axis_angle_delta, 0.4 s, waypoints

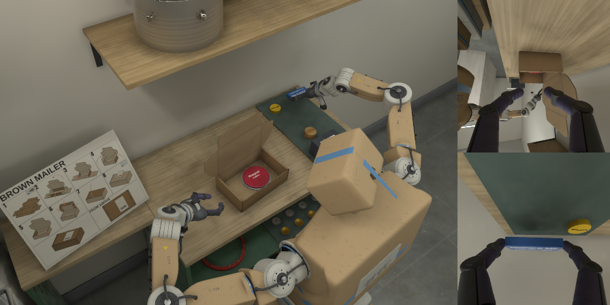R 638 -463 79, 69 -10 -72, 15 99 0, 95, tips 0 -56 147, 0 55 148. L 391 217 144, 17 -83 -53, 98 21 0, 34, tips 0 26 146, 0 -25 147. Base. Camera -240 665 1269, 51 -42 -75, -63 -78 0

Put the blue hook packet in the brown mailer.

right position: -4.1 5.0 4.4; rotation: -0.02 0.19 0.98 3.7; gripper: 8.0; thumb: 0.0 1.3 0.0; index: 0.0 -2.0 0.0
left position: -0.1 0.0 0.0; rotation: -0.67 -0.72 0.20 0.1; gripper: 3.4; index: 0.0 0.0 0.0
base: 0.0 0.0 0.0
